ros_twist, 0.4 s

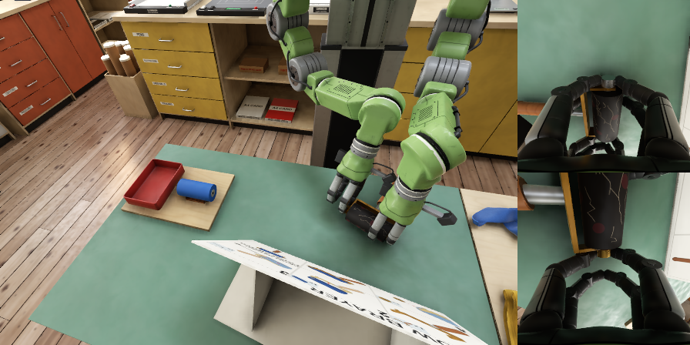R 452 -43 31, 32 -20 -92, 81 -45 38, 15, tips 18 -15 146, 18 16 146, -18 6 142, -18 -6 142. L 514 69 32, 0 0 -100, 85 -53 0, 16, tips 18 22 146, 18 -10 147, -18 -40 146, -18 36 146. Base. Camera 884 -123 603, -65 -20 -73, -21 97 -8

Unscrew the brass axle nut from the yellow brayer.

right_twist: {linear: {x: -0.003, y: 0.004, z: 0.001}, angular: {x: -0.43, y: -0.72, z: 0.00}}
right_gripper: {position: 0.001}
right_thumb: {thumb_x: 0.000, thumb_y: 0.000, thumb_z: 0.000}
right_index: {index_x: 0.000, index_y: 0.000, index_z: 0.000}
right_middle: {middle_x: 0.000, middle_y: 0.000, middle_z: 0.000}
right_ring: {ring_x: 0.000, ring_y: 0.000, ring_z: 0.000}
left_twist: {linear: {x: 0.000, y: 0.001, z: 0.000}, angular: {x: 0.00, y: 0.00, z: 0.00}}
left_gripper: {position: 0.001}
left_thumb: {thumb_x: 0.000, thumb_y: 0.000, thumb_z: 0.000}
left_index: {index_x: 0.000, index_y: 0.000, index_z: 0.000}
left_middle: {middle_x: 0.000, middle_y: 0.000, middle_z: 0.000}
left_ring: {ring_x: 0.000, ring_y: 0.000, ring_z: 0.000}
cmd_vel: {linear: {x: 0.000, y: 0.000}, angular: {z: 0.000}}
